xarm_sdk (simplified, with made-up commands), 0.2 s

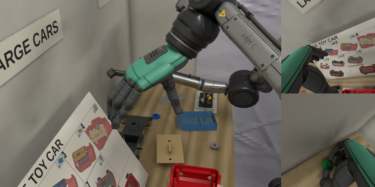R 517 -562 22, 19 3 -98, 15 -99 0, 13, tips 17 26 107, 18 65 108, 6 44 69, -10 40 61, -21 39 55. L 511 -10 339, 0 0 -100, -100 0 0, 96, tips 15 12 123, 21 -106 124, 4 -106 125, -13 -107 122, -28 -104 102. Base. Camera 585 465 654, -12 -86 -50, -99 15 -3
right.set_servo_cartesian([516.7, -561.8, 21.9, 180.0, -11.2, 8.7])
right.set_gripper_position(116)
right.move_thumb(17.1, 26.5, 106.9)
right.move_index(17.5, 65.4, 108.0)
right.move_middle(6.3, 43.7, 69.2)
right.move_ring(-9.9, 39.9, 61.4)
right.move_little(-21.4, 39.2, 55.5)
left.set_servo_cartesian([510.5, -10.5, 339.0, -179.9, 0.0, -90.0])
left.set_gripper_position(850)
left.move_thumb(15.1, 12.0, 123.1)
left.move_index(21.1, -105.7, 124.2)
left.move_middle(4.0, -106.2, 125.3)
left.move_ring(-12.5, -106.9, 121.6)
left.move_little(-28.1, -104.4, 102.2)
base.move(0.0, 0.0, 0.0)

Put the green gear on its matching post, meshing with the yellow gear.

right.set_servo_cartesian([491.5, -561.3, 59.4, 180.0, -11.1, 9.6])
right.set_gripper_position(80)
right.move_thumb(17.1, 29.0, 105.6)
right.move_index(18.0, 61.6, 106.6)
right.move_middle(6.3, 43.7, 67.7)
right.move_ring(-9.9, 40.9, 59.9)
right.move_little(-21.1, 39.6, 55.0)
left.set_servo_cartesian([510.4, -10.3, 339.1, -179.9, 0.1, -90.0])
